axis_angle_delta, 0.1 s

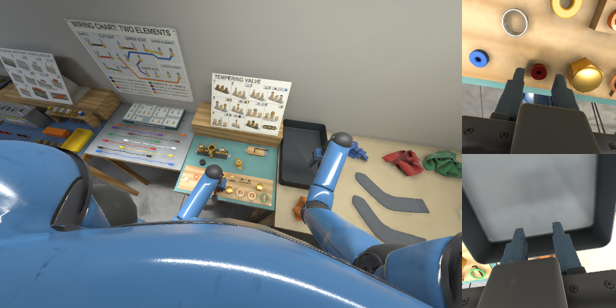R 530 -361 141, 0 0 -100, 0 -100 0, 36. L 339 133 39, 0 0 -100, 0 -100 0, 38. Base. Head 11 60. Camera 96 12 882, 49 9 -87, 19 -98 0

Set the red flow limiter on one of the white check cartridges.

right position: 0.0 0.0 0.0
left position: 0.0 0.0 -0.4; rotation: -0.74 0.48 -0.47 0.1
base: 0.0 0.0 0.0
head: -0.1 0.0
